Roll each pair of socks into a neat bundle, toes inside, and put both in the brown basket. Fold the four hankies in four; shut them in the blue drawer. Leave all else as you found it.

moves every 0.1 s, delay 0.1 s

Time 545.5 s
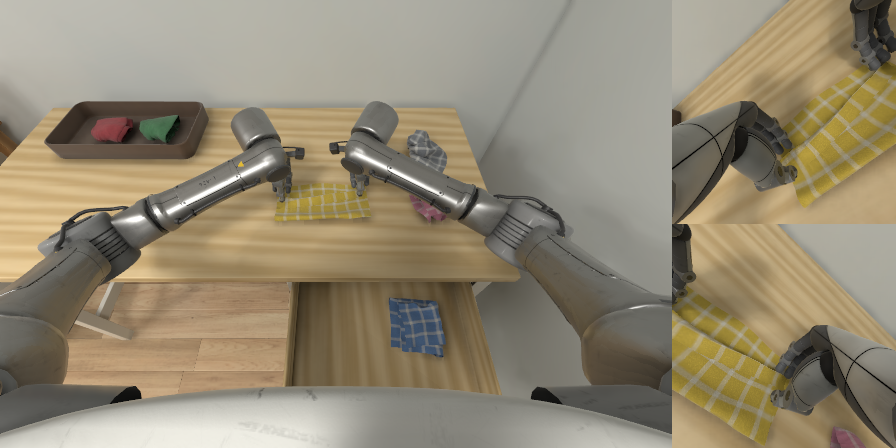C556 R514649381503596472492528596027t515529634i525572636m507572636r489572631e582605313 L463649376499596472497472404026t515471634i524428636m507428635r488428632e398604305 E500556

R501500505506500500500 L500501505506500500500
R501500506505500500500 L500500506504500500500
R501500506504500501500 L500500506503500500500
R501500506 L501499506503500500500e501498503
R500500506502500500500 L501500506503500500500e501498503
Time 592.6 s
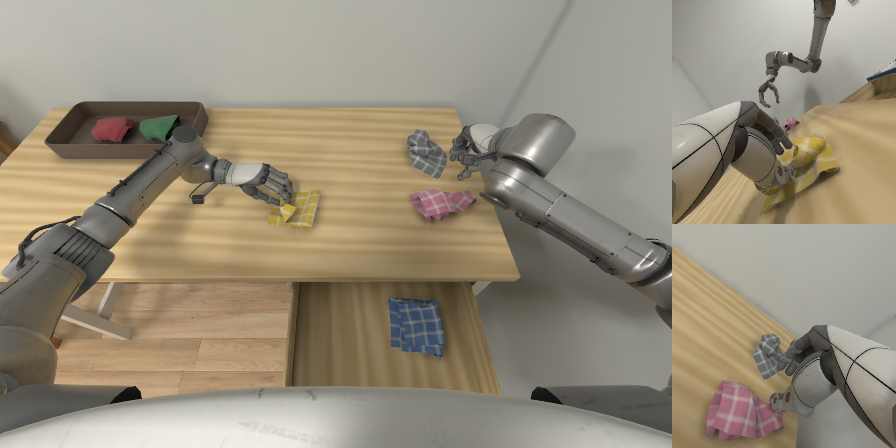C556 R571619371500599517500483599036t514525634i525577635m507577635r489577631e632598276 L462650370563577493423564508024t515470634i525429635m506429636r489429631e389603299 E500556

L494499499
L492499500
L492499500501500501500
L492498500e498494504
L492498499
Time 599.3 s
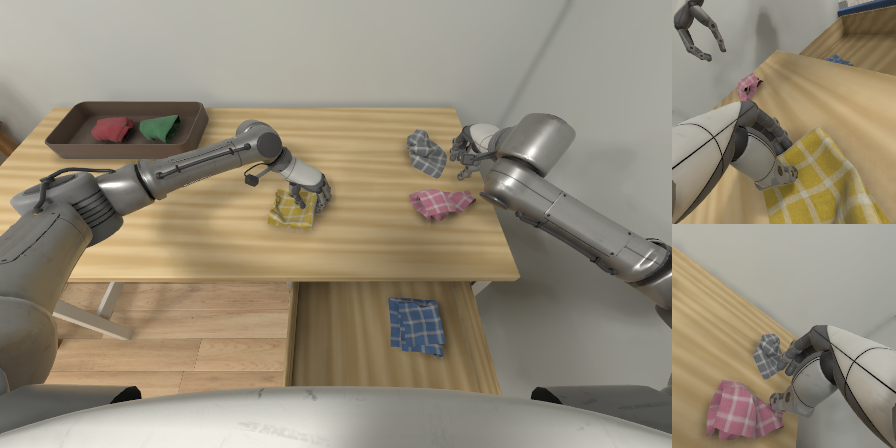C556 R571619371500599517500483599036t514525634i525577635m507577635r489577631e632598277 L481655369502600500401502514023t515470634i525430635m506431636r489430632e395589314 E500556

L497502499i500505500m500506500r500506500
L497502498t501494500i500505500m500506500r500506500
L497502498t501494500i500505500m500506500r500506500
L497502499t501494500i500506500m500507500r500506500
L497502499t501493500i500506500m500507499r500506500
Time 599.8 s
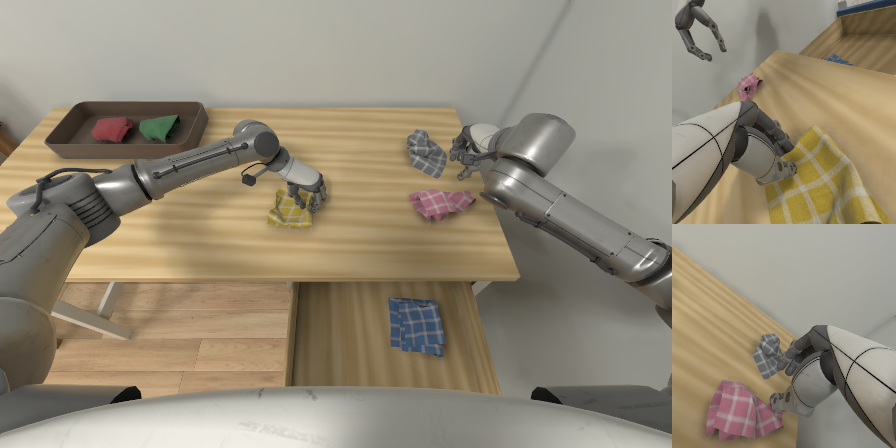C556 R571619371500599517500483599036t514525634i525577635m507577635r489577631e632598277 L479655370502600500401502514010t516464635i525437636m507439637r489440632e395589314 E500556

L497502498t501493499i500507499m500508498r500506500
L497503498t501492499i500507499m500508498r500506500
L497503499t501497499i500506499r500506499
Li499506499m500503498
L498502498t501496499m499504498
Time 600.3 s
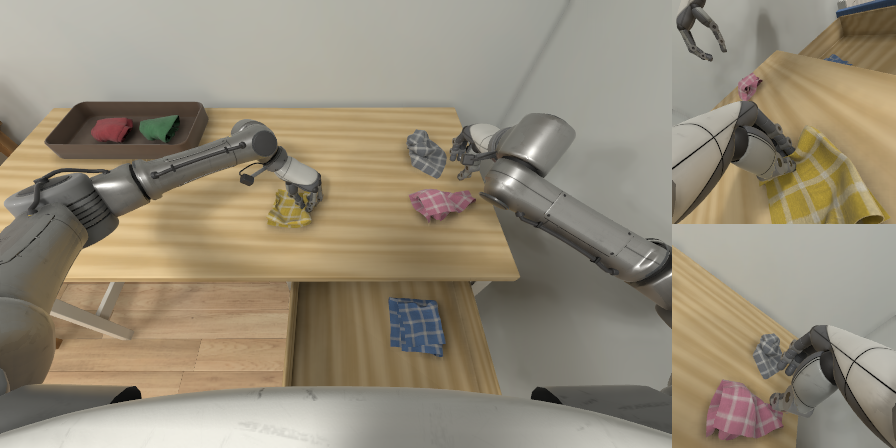C556 R571619371500599517500483599036t514525634i525577635m507577635r489577631e631598277 L479655370502600500401502514002t516462635i526444636m507443637r489448631e394589314 E500556

Lt501490497m499505497
Lt502484495i498506497m499507497
Lt502480494i498508496
L499503499t502482494
Lt502483495
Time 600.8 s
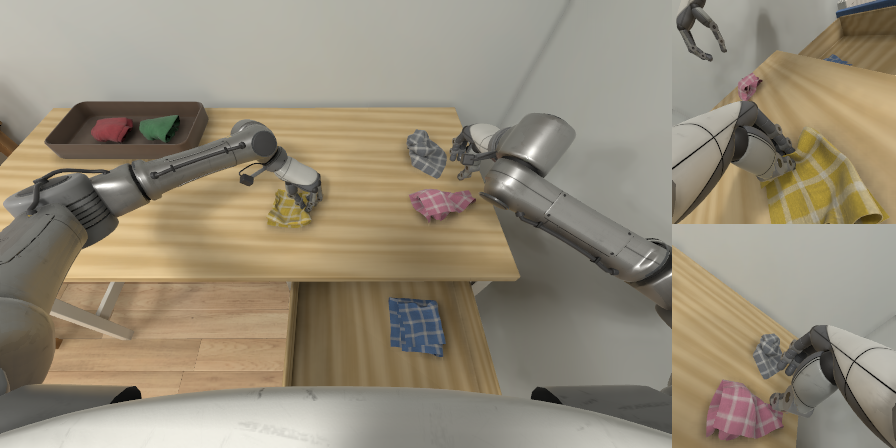C556 R571619371500599517500483599036t514525634i525577635m507577635r489577631e631598277 L479655370502600500401502514000t517459635i526444635m506443637r489449631e394589314 E500556

Lt502483494
Lt502483495
Lt502483494m500508496
L499499499t502483494
L498497499t502483494
L498494498500499500500t502484494
L498489498t502484494
L497485499500499500500t502484495
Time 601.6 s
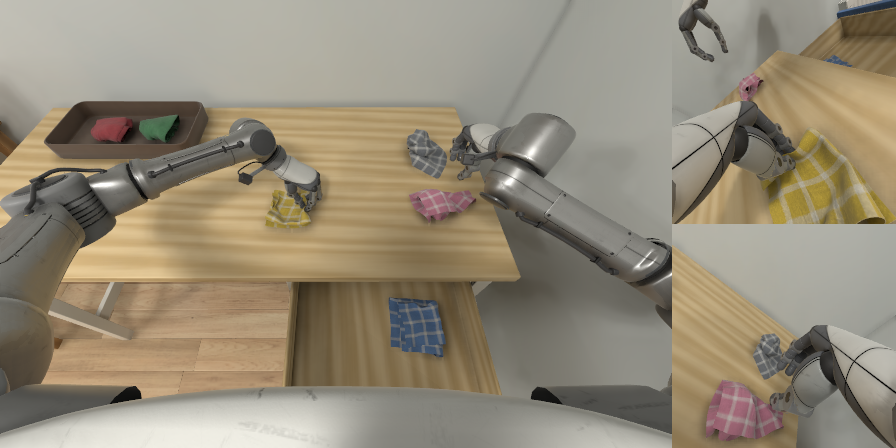C556 R571619371500599517500483599036t514525634i525577635m507577635r489577631e632597276 L478653369502600500401502513000t517459635i526444636m507443636r489449631e393588313 E500556

L497484499500498501500t502484495
L498485498t502484495
L497485499t502484494
L497487499500499500500t502484494
L498490499t502484494
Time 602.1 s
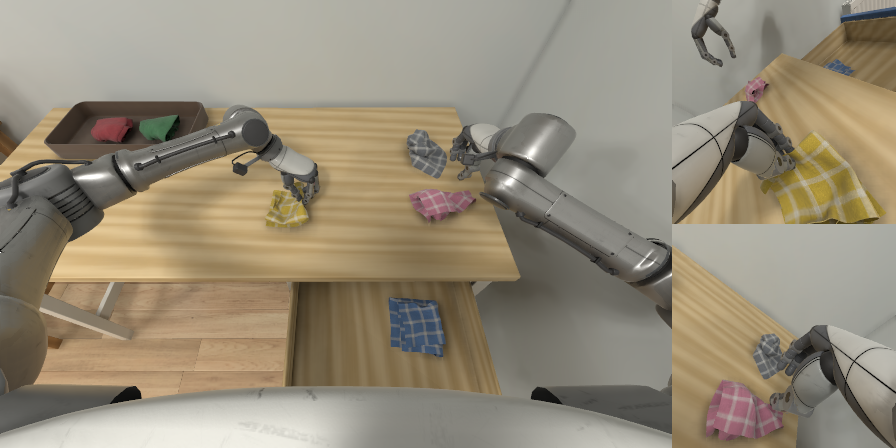C556 R571619371500599517500483599036t514525634i525577635m507577635r489577631e632597276 L477646369501600500401501511000t517458635i526443636m507444636r489449631e391584314 E500556

L499493499t502484495
Lt502484495
Lt502484495
Lt502484494
Lt502484494
L499495499t502484494
L498488499500499499500t502484494
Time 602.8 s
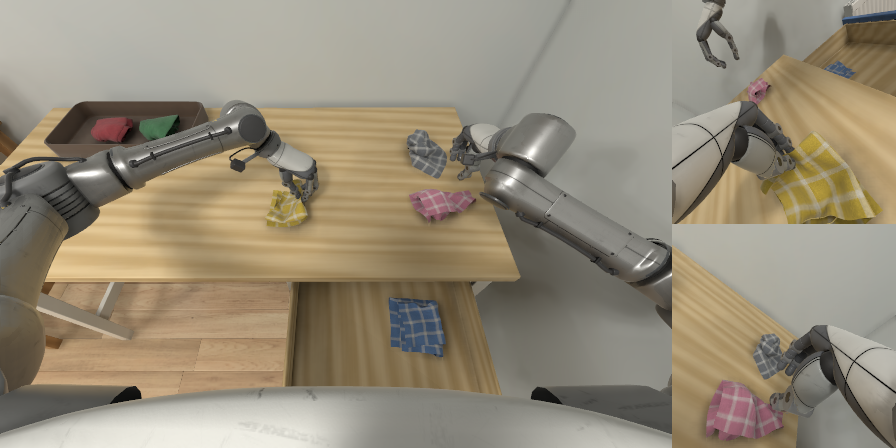C556 R571619371500599517500483599036t514525634i525577635m507577635r489577631e632597276 L476643369501600500401501510000t517458635i526443636m507444636r489449631e390583314 E500556

L497480498500499498500t502484495
L496472496500499497500t502484495
L497469492500499495500t502484495
L498471486499499493500t502484494
L502477480499498492500t502484494e485496490
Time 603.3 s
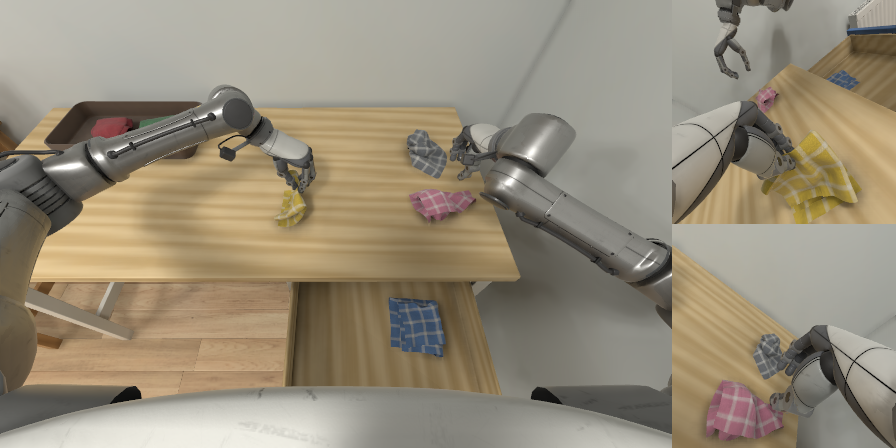C556 R571619371500599517500483599036t514525634i525577635m507577635r489577631e632597276 L476631367507600500401507508000t517458635i526443636m507444636r489449631e383579311 E500556

L507483474499498492500t502484494
L510489470499498493500t502484494
L511493468499499494500t502484494
L511494468499499494500t502484495
L511496468499499494500t502484495
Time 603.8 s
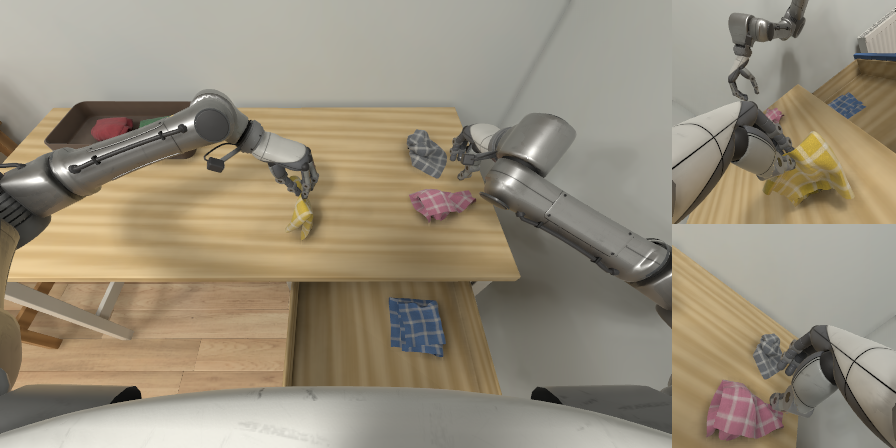C556 R571619371500599517500483599036t514525634i525577635m507577635r489577631e632597276 L481623352520598499402520505000t517459635i526444636m507444636r489449631e376580304 E500556

L510497468500498495500t502484494
L510498468500498495500t502484494
L511500467500499495500t502484494
L511502467499500495500t502484494
L510504467499499496500t502484494m499507497
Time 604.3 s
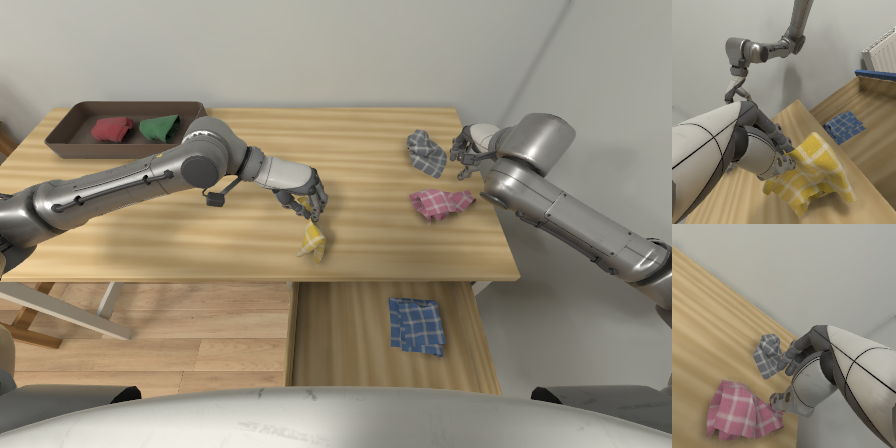C556 R571619371500599517500483599036t514525634i525577635m507577635r489577631e632597277 L487622335529596500404529502000t517459635i526444636m507444636r489449631e372586296 E500556

L510505468500499496500t502483494
L510506467500499496500t502483495
L509507467500499496500t502483495
L507509468500499496500t502483494
L504511468500499497500t502483494
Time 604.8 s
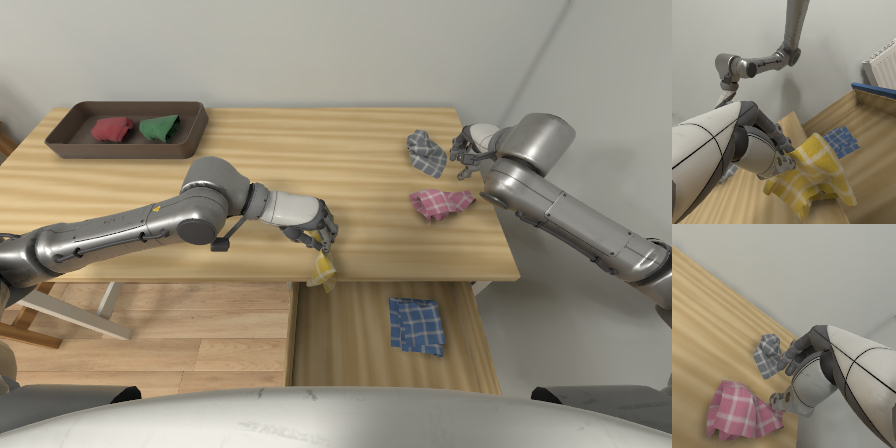C556 R571619371500599517500483599036t514525634i525577635m507577635r489577631e632598277 L493626318536593500407536500000t517458635i526443636m507443637r489449631e371597285 E500556

L502513471t502483494m499508496
L500515477500500502500t502483494
L499516481500500504500t502483494e494484508
L497520482500500505500t502483494e491475515
L495525482500500505500t502483494e496494501
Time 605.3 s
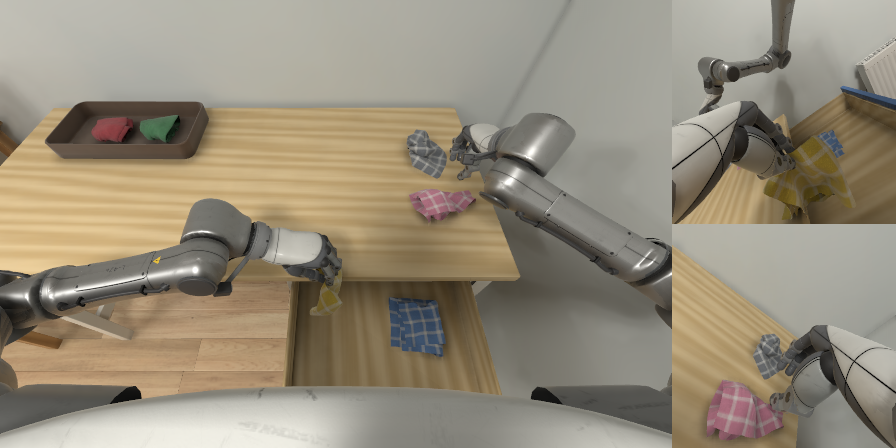C556 R571619371500599517500483599036t514525634i525577635m507577635r489577631e632598277 L493634305533594501406533499000t517458635i526443636m507444637r489449631e369598282 E500556

L496528485500500506500t502483494e503511493
L497530490500500508500t502483494e508514495
L498532494500500510500t502483494e512515499
L499532497500500511500t502483494e515515503
L500527499500500510500t502483494e514513505
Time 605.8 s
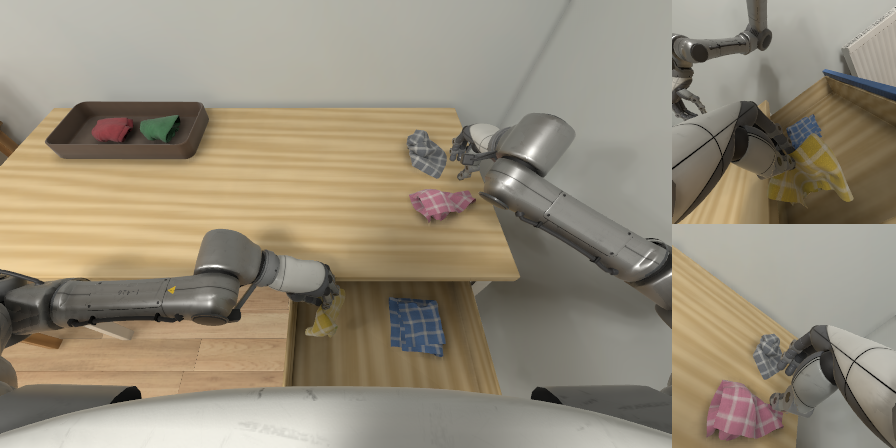C556 R571619371500599517500483599036t514525634i525577635m507577635r489577631e632598277 L491651300519598500402519499000t517458635i526443636m507444637r489449631e373605279 E500556

L500519499500500508500t502483494e511510505
L500510499t502483494
L500503499t502483494
Lt502483494
Lt502483494
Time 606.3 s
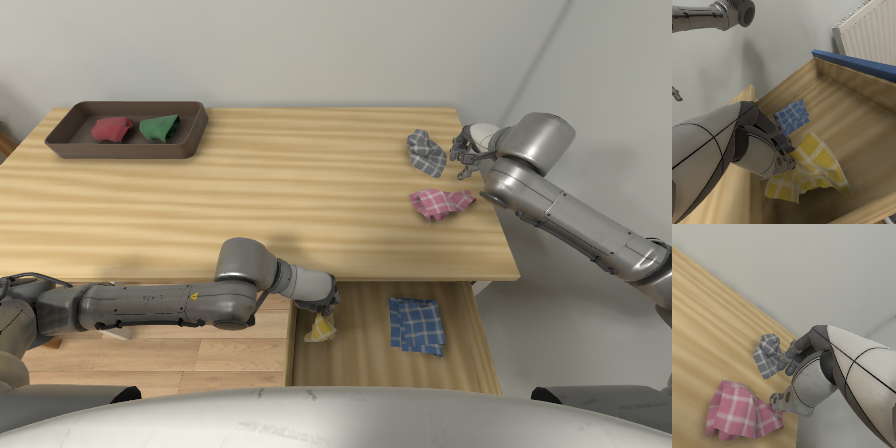C556 R571619371500599517500483599036t514525634i525577635m507577635r489577631e632597277 L491658299510599500401510499000t517458635i526443636m507444637r489449631e376608280 E500556

Lt502483494
Lt502483494
Lt502483494
Lt502483494
Lt502483494
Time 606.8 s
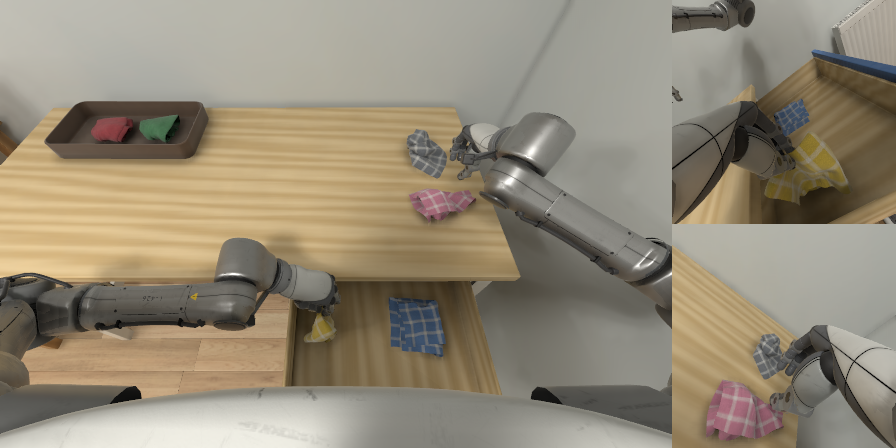C556 R571619371500599517500483599036t514525634i525577635m507577635r489577631e632597277 L491658299510599500401510499000t517458635i526443636m507444637r489449631e376608280 E500556

Lt502483494
Lt502483494
Lt502483494
Lt502483494
Lt502483494
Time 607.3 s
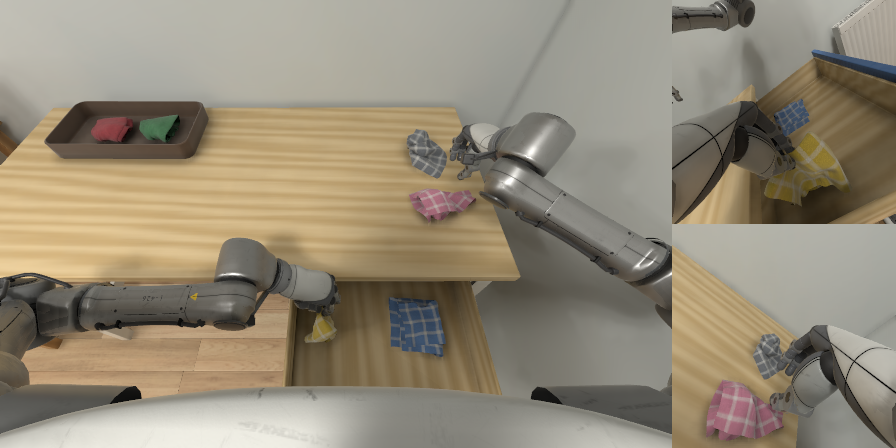C556 R571619371500599517500483599036t514525634i525577635m507577635r489577631e632597277 L491658299510599500401510499000t517458635i526443636m507444637r489449631e376608280 E500556

Lt502483494
Lt502483494
Lt502483494
Lt502483494
Lt502483494
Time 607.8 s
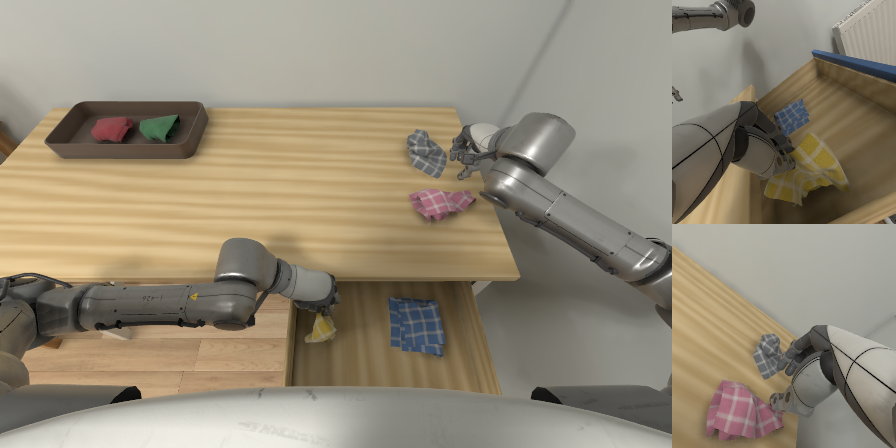C556 R571619371500599517500483599036t514525634i525577635m507577635r489577631e632597277 L491658299510599500401510499000t517458635i526443636m507444637r489449631e376608280 E500556

Lt502483494
Lt502483494
Lt502483494
L499501499500500501500t502483494
L498504499500500504500t502483494
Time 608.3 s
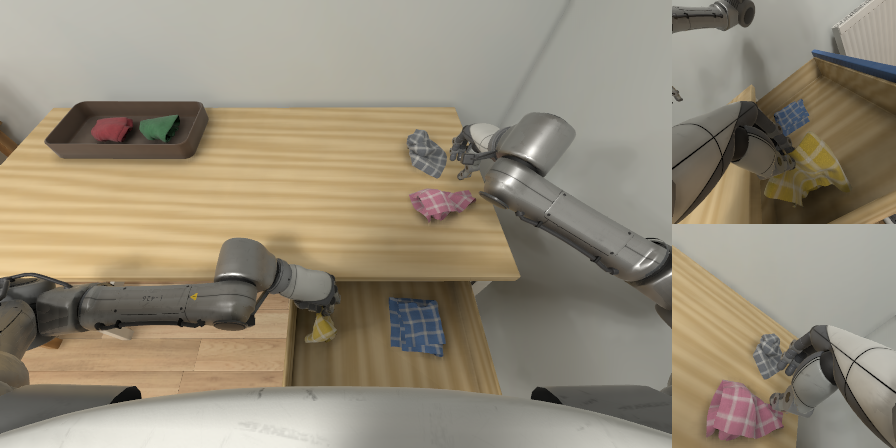C556 R571619371500599517500483599036t514525634i525577635m507577635r489577631e632597277 L491658299510599500401510499000t517458635i526443636m507444637r489449631e376608280 E500556

L497507499500500508500t502483494
L498511500500501512500t502483494
L501512500500501513500t502483494
L504511499500500512500t502483494
L508509499501500509500t502483494
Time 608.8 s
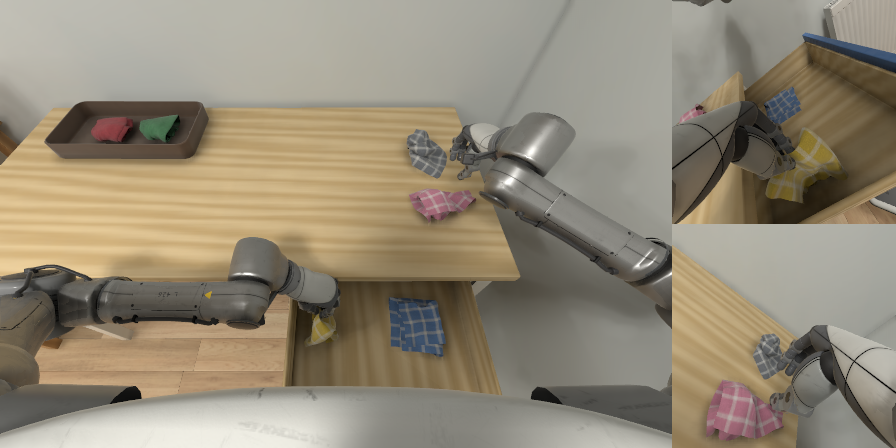C556 R571619371500599517500483599036t514525634i525577635m507577635r489577631e632597277 L490664299492600500400492500000t517458635i526443636m507444637r489449631e384611287 E500556

L513506499501500505500t502484494
L516505499500500503500t502484494
L517504499500500502500t502484494
L516505499500500502500t502483494
L515506499t502483494
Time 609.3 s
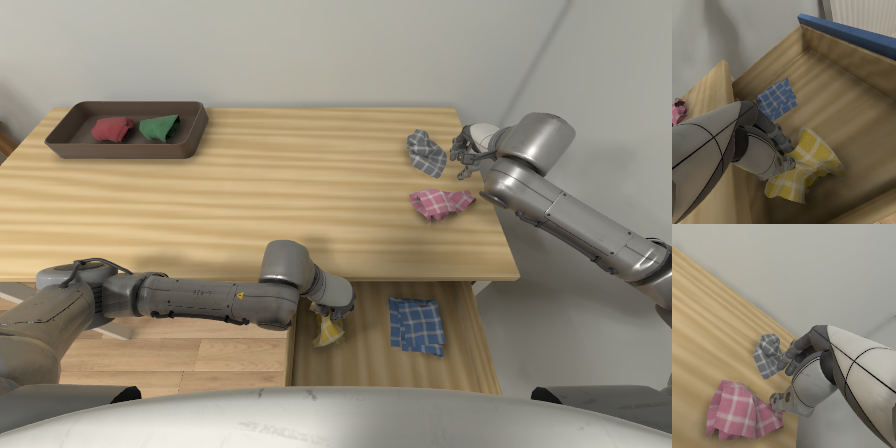C556 R571619371500599517500483599036t514525634i525577635m507577635r489577631e631597277 L497668299483599500401483500000t517458635i526443636m507444637r489449631e395616291 E500556

L514508499t502483494
L514509499t502483494
L513510499500500499500t502483494
L512510499t502483494
L512510499501500498500t502483494
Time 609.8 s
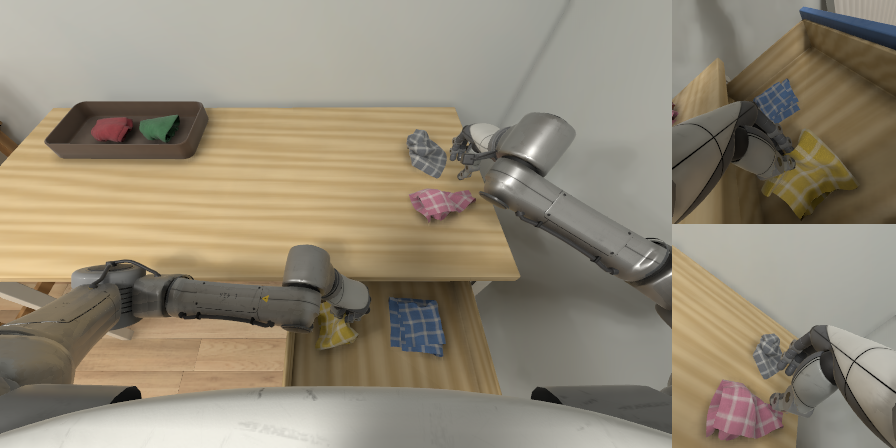C556 R571619371500599517500483599036t514525634i525577635m507577635r489577631e631597277 L505673299483598500402483500000t517458635i526443636m507444637r489449631e403620292 E500556

L512511499501500498500t502483494
L512511499500500498500t502483494
L512510499500500498500t502483494
L512511499500500497500t502483494
L511512499500500497500t502483494
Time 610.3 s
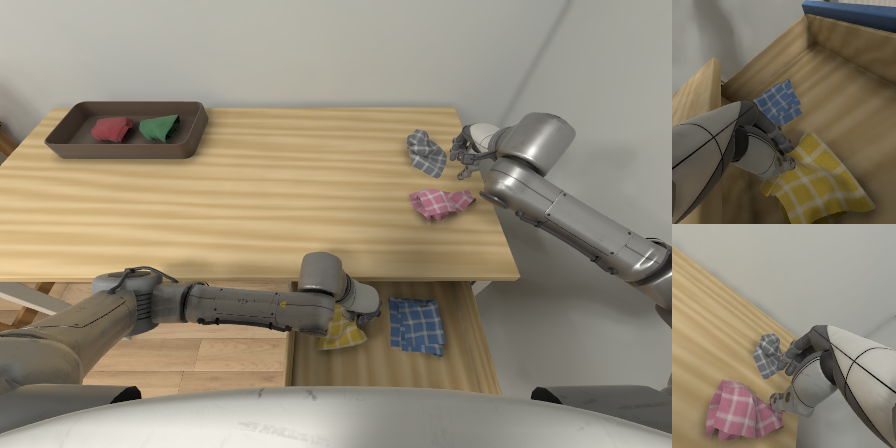C556 R571619371500599517500483599036t514525634i525577635m507577635r489577631e631597277 L512679299486599500401486500000t517458635i526443636m507444637r489449631e408624290 E500556

L510511499501500497500t502483494
L508508499t502483494
L504505499500500499500t502483494
Lt502483494
L500500499t502483494
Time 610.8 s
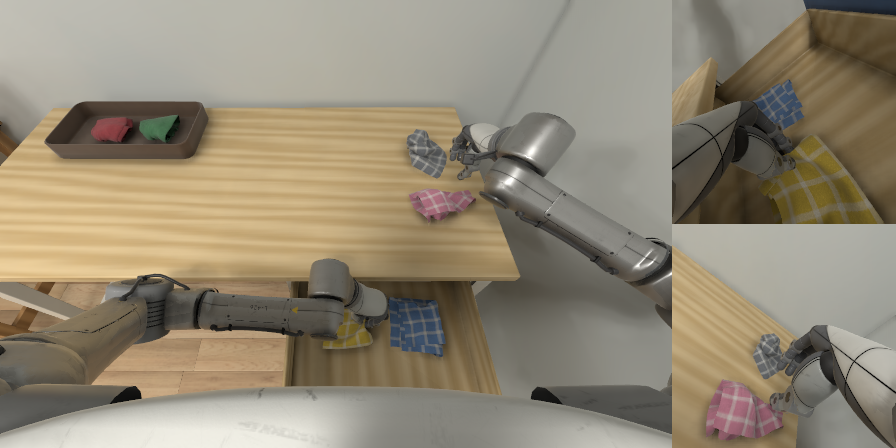C556 R570619371500599517500483599036t514525634i525577635m507577635r489577631e631597277 L517684299489599500401489500000t517458635i526443636m507444637r489449631e411626288 E500556

Lt502483494
Lt502483494
Lt502483494
L501500500500500499500t502483494
L503502500500500498500t502483494
L504504499500500497500t502483494
L505504499501500496500t502483494
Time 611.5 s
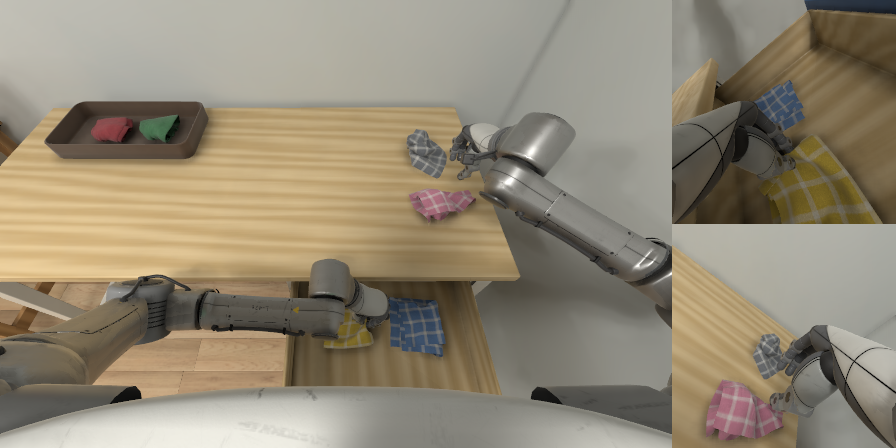C556 R570619371500599517500483599036t514525634i525577635m507577635r489577631e631597277 L518685299491600500400491500000t517458635i526443636m507444637r489449631e412627287 E500556

L505504499501500496500t502483494
L505505499500499496500t502483494
L505505499500499496500t502483494
L505504499500500496500t502483494
L504503500t502483494
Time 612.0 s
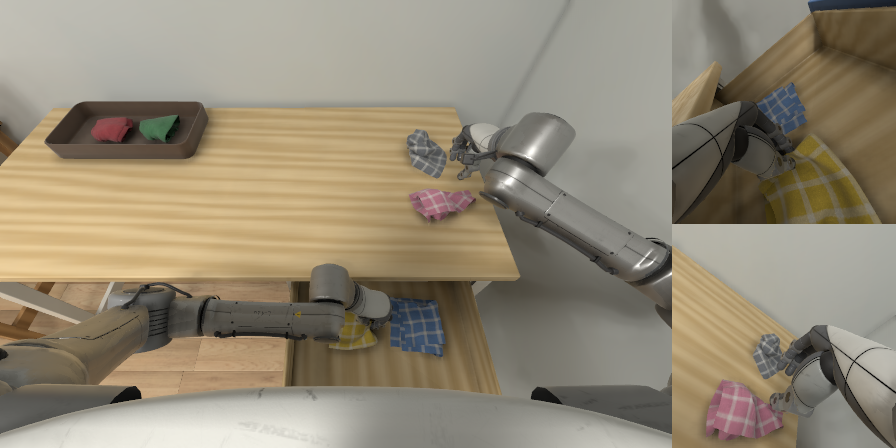C556 R570619371500599517500483599036t514525634i525577635m507577635r489577631e631597277 L522688299498600500400498499000t517458635i526443636m507444637r489449631e412629284 E500556

L502503500500500498500t502483494
L501501499t502483494
Lt502483494
Lt502483494
Lt502483494
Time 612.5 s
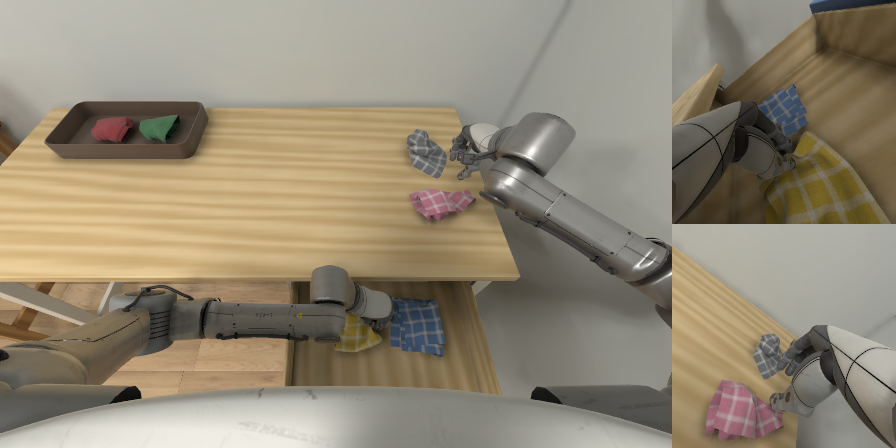C556 R570619371500599517500483599036t514525634i525577635m507577635r489577631e631597277 L523689299500600500400500500000t517458635i526443636m507444637r489449631e412629284 E500556

Lt502485495i498508497m499506497r500499500
Lt500494497i499501499m500499498r500492501
Lt499506499i499490500m500489499r500485501
Lt498512499i500485500m500486499r500480501
Lt498514501i499485500m500486500r500488500
Lt499508501i500493500m500493500r500493499
Lm500498500
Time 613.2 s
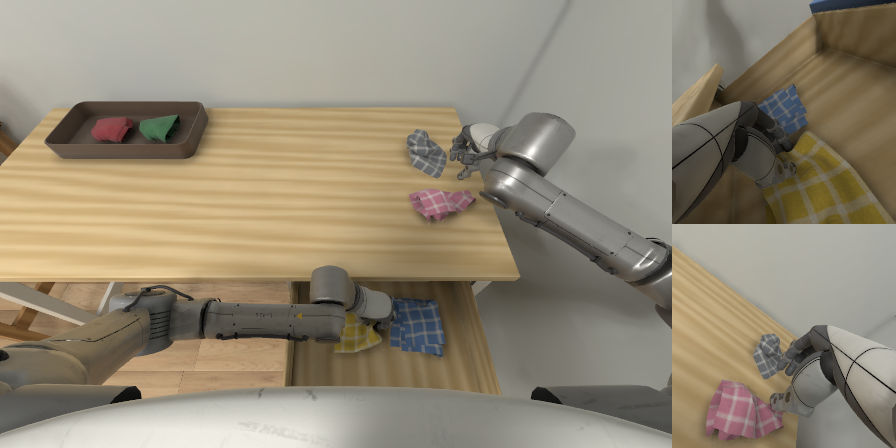C556 R570619371500599517500483599036t514525634i525577635m507577635r489577631e631597277 L523689299500600500400500499025t515470634i525428635m507429635r489429632e412629284 E500556

hold
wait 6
L499498499
L499495499501500501500
L500494499
hold
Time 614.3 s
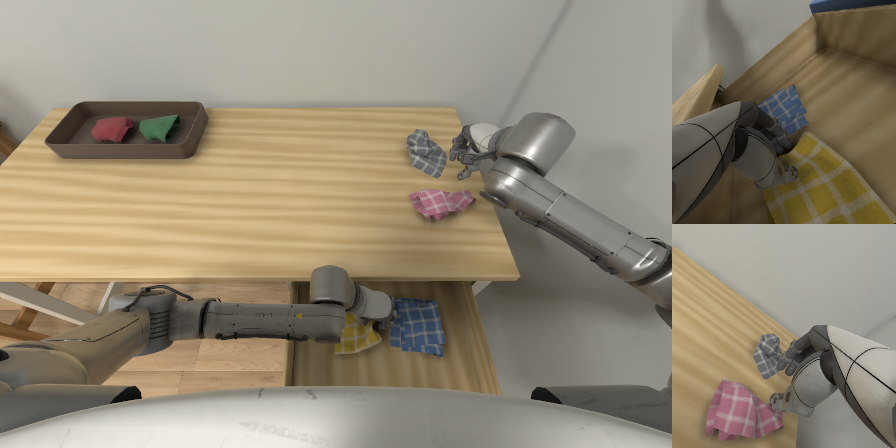C556 R570619371500599517500483599036t514525634i525577635m507577635r489577631e631597277 L523687299500600501400500499026t515471635i525428635m507428635r489428631e413629284 E500556

hold
hold
hold
L499491499
L499482499
L499472499499501499500
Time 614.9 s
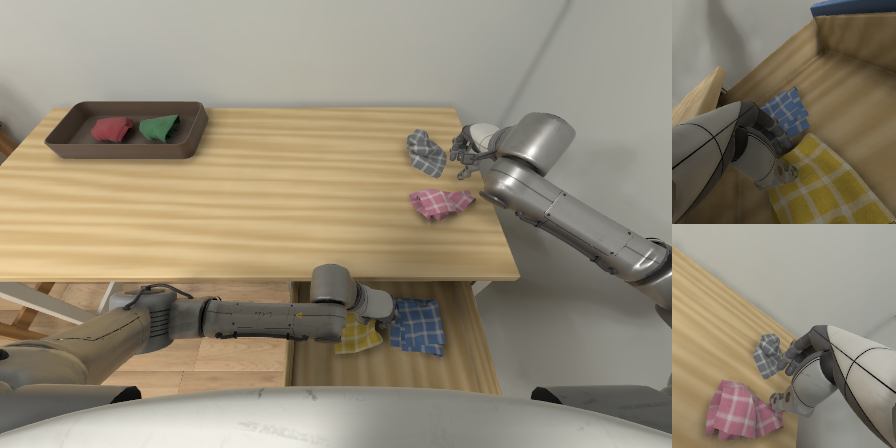C556 R570619371500599517500483599036t514525634i525577635m507577635r489577631e631597277 L523683299500600501400500500026t515471635i525428635m507428635r489428631e412628285 E500556

L498465499
L498462500500500498500
L499462500500499497500
L499462500500498496500
L499462502500498496500
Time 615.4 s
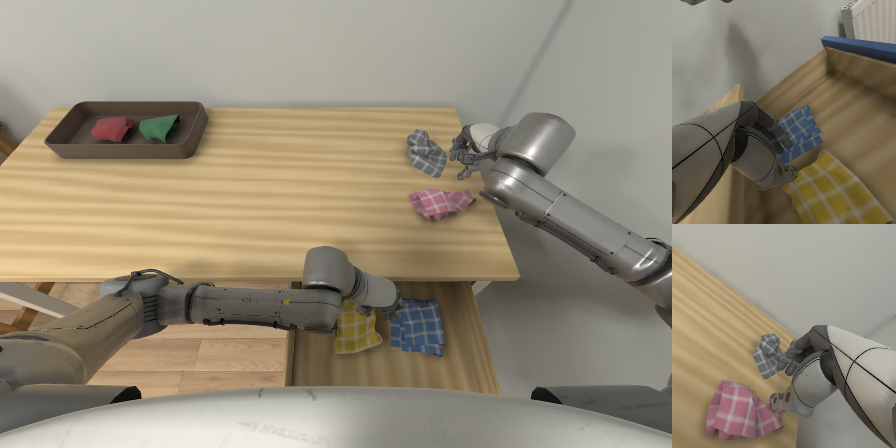C556 R570619371500599517500483599036t514525634i525577635m507577635r489577631e631597277 L523664300504600500400504499026t515471635i525428635m507428635r489428631e409624290 E500556

L499462503500499496500
L498463504500498496500
L498464508500496496500
L497465513500494497500
L497469519500493498500
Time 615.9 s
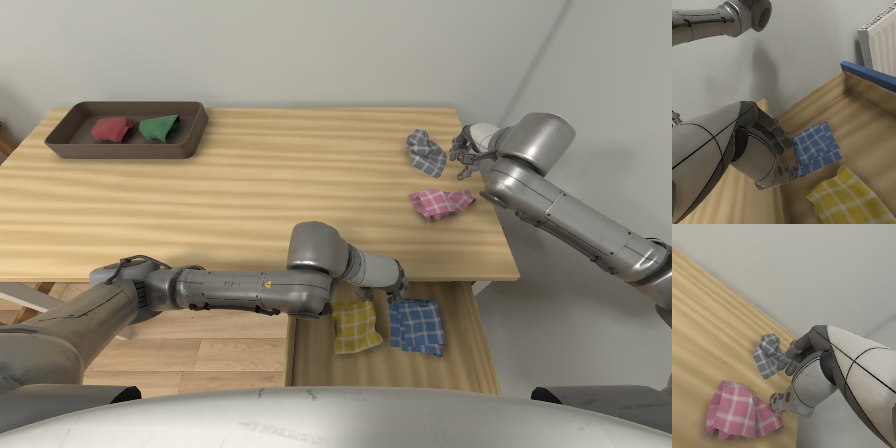C556 R570619371500599517500483599036t514525634i525577635m507577635r489577631e631597277 L522644304511599501401511492026t515471635i525428635m507428635r489428631e407619296 E500556

L496474524500493498500
L495477528500494499500
L495480529500494499500
L496485525501495499500
L496490518501497499500
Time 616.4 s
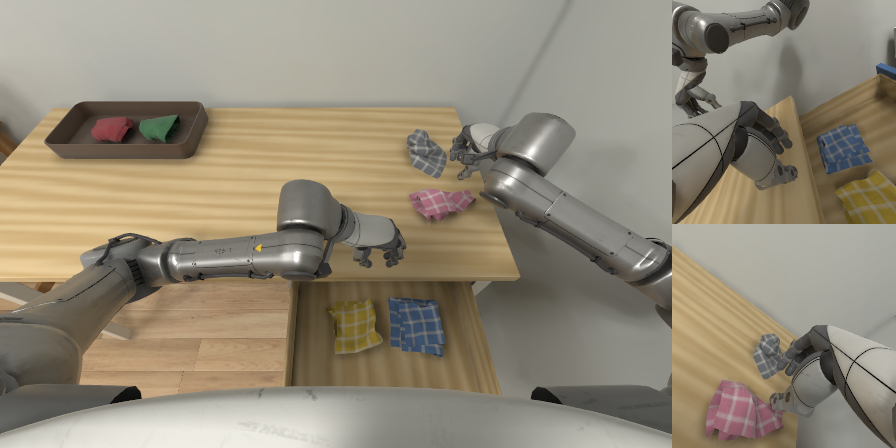C556 R571619371500599517500483599036t514525634i525577635m507577635r489577631e631597277 L521633317513599502403514482026t515471635i525428635m507428635r489428631e407614301 E500556

L497495509
L499498502500499500500
hold
hold
R499498499
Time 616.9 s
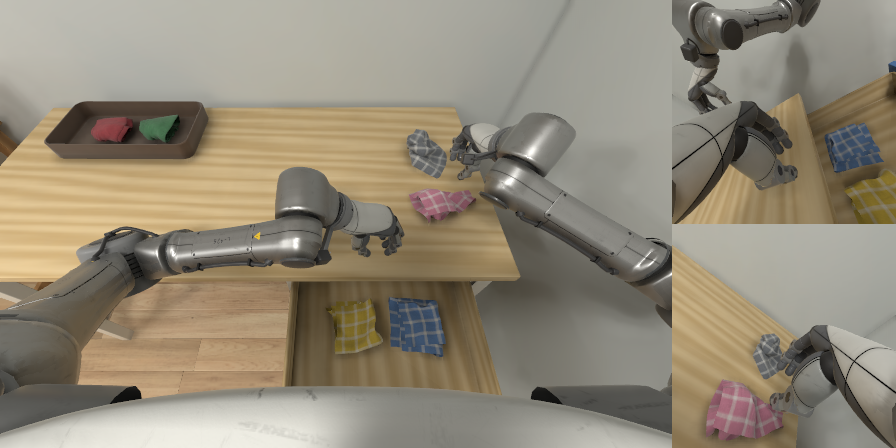C556 R571619371500599517500483599036t514525634i525577635m507577635r489577631e631597277 L520631321514599502403514479026t515471635i525428635m507428635r489428631e406612303 E500556

R499494499e499495500 L499495499e500495499
R499486499e499487500 L499486499e500487499
R499478499e499480501 L499478498e500480500
R499474498e500478502 L499475498e500477502
R499474499e500478502 L499474499e500476503
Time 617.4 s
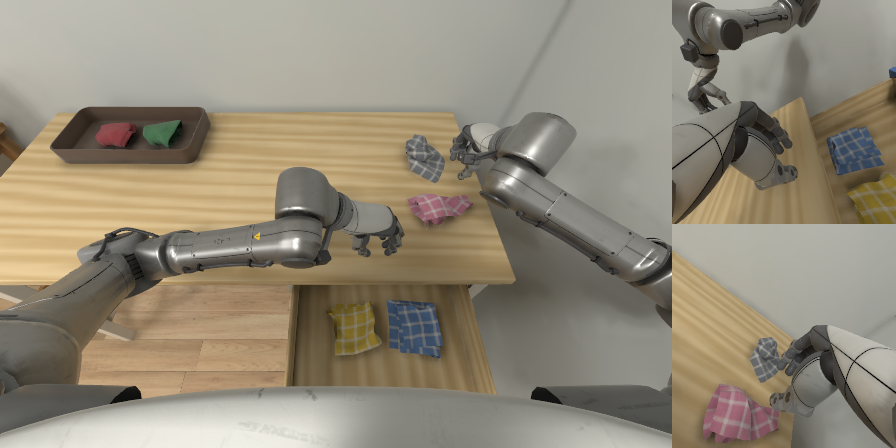C556 R571618371500599517500483599036t514525634i525577635m507577635r489577631e632597277 L520630321514599503403514479026t515471635i525428635m507428635r489428631e406612303 E500556

R499478499e499479502 L499478499e499478501
R498483499e498482499 L499484499e499481498
Re499491499 L499493499
R499498499
hold
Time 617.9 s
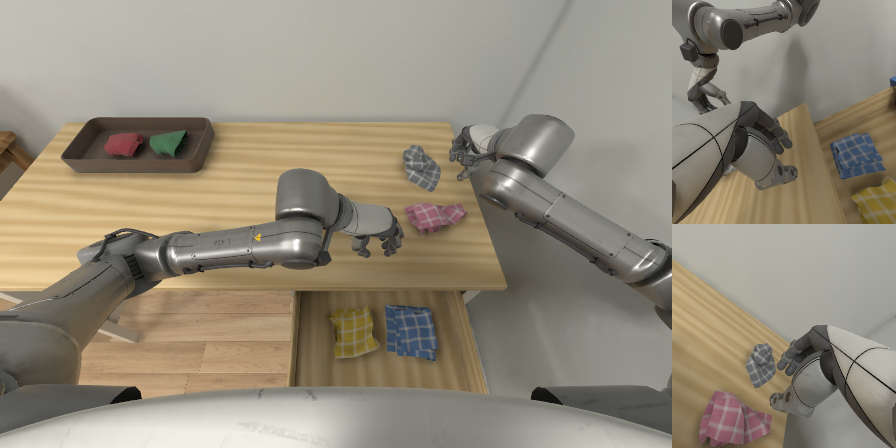C556 R570619371500599517500483599036t514525634i525577635m507577635r489577631e631598277 L520631321514599502403514479026t515471635i525428635m507428635r489428631e406612303 E500556

hold
hold
L500504493500501500500t500501500i500499500m500499500r500499500
L501510486500502501500t500502500i500498500m500498500r500498500
L502516479500503501500
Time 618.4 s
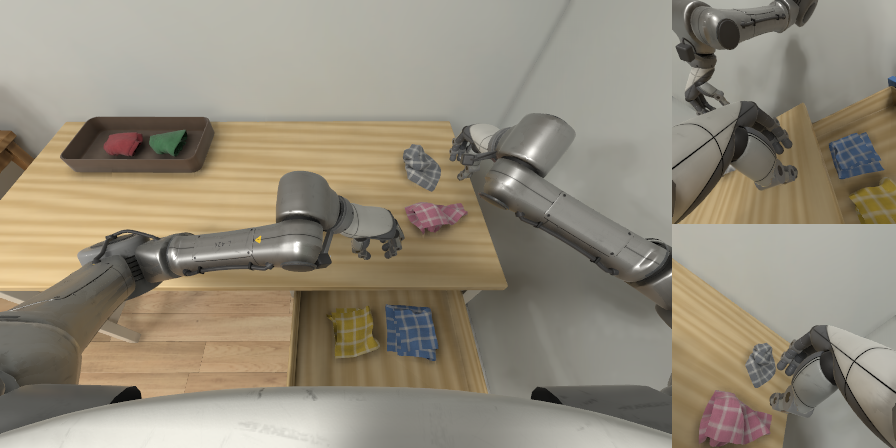C556 R570619371500599517500483599036t514525634i525577635m507577635r489577631e631598277 L521633318513599502403513481027t515471635i525427635m507427635r489427631e407613301 E500556

L502521475500505501500
L502525474500505502500
L502527476500505502500
L503530479500505502500
L502531483500505502500
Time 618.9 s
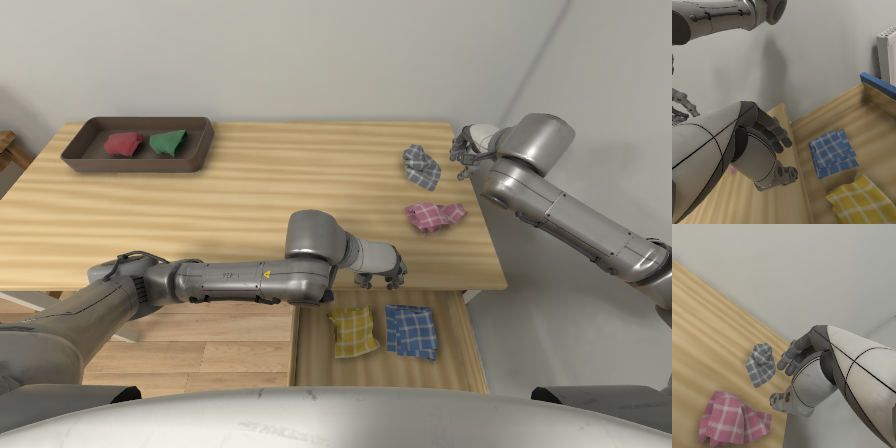C556 R571619371500599517500483599036t514525634i525577635m507577635r489577631e631598277 L522648306510600501401510490030t515472635i525426635m507426635r489426631e408620294 E500556

L501533487500504502500
L501534490500503502500
L501535491500503502500
L501535493500502503500
L500535494500502503500
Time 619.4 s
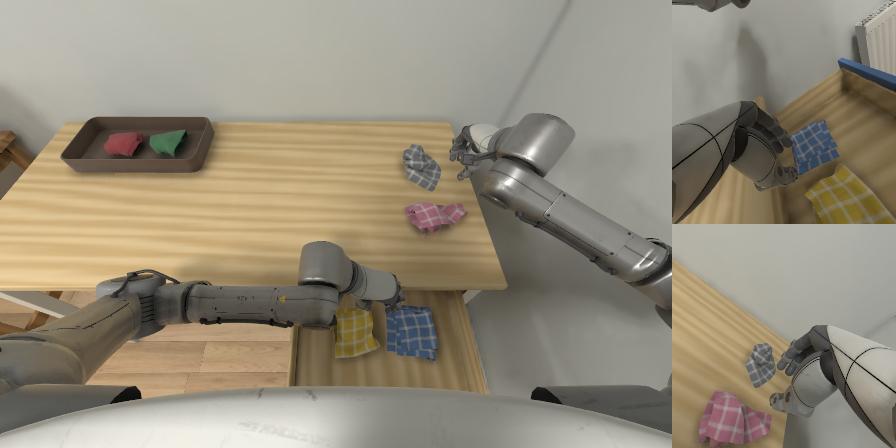C556 R570619371500599517500483599036t514525634i525577635m507577635r489577631e631598277 L523667301505600500400505496030t515472635i525426635m507426635r489426631e409625288 E500556

L500535495500502502500
L500535496500502502500
L500534497500502502500
L500528497500502502500
L500519498
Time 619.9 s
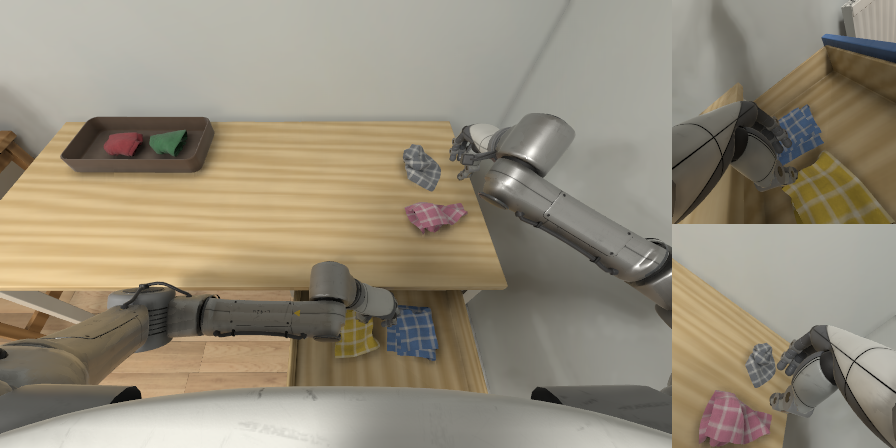C556 R570619371500599517500483599036t514525634i525577635m507577635r489577631e631598277 L523686299500600500400500500030t515472635i525426635m507426635r489426631e413629285 E500556

L499509499
hold
hold
hold
L499503499
L499508499
